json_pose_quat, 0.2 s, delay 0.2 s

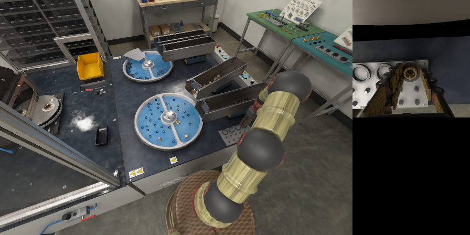R 406 -523 17, -1 2 -100, 0 -100 -2, 39. Base. Camera 42 162 899, 55 -19 -81, -33 -94 0
{"arm": {"position": [0.406, -0.523, 0.017], "rotation": [0.008, -1.000, -0.002, 0.004], "gripper": 0.039}, "base": [0.000, 0.000, 0.000]}

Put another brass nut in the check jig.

{"arm": {"position": [0.401, -0.466, 0.056], "rotation": [0.002, -1.000, 0.008, 0.001], "gripper": 0.045}}
